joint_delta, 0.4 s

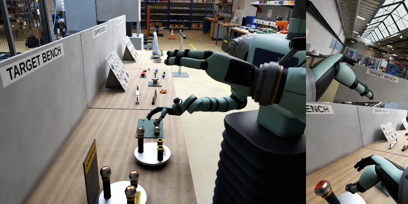R joints -20 16 -8 124 -13 -65 136, 377 -335 158, 80 18 -57, 21 -98 -1, 49, tips 12 8 105, 20 70 106, 5 70 105. L joints 28 65 1 110 114 -39 53, 482 241 569, 19 -96 -23, -92 -10 -38, 81, tips 13 10 103, 18 -89 104, 3 -89 105. Torso joints 457. Base. Camera 677 619 672, -28 -88 -39, -96 29 2

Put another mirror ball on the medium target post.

R392516578499461553575501t500500500i500500500m500500500 L500500500500499500501500 B500500500
